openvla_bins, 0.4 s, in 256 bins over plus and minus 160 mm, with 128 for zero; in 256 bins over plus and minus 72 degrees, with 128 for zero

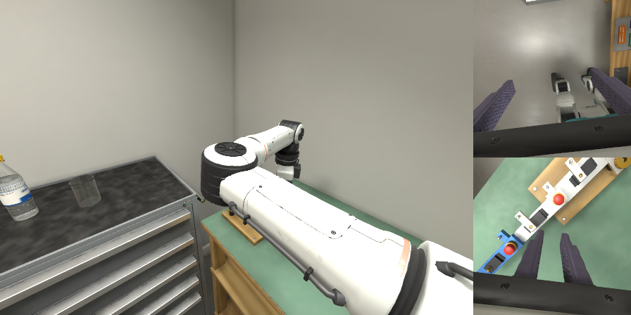R 144 163 659, -1 91 42, 24 -41 88, 28. L -343 192 160, 0 91 42, 77 -27 58, 128. Base. Head -40 25. Camera 561, 0 -91 -42

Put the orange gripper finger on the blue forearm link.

171 144 103 126 176 151 55 128 128 128 128 128 128 255 128 128 128 128 128
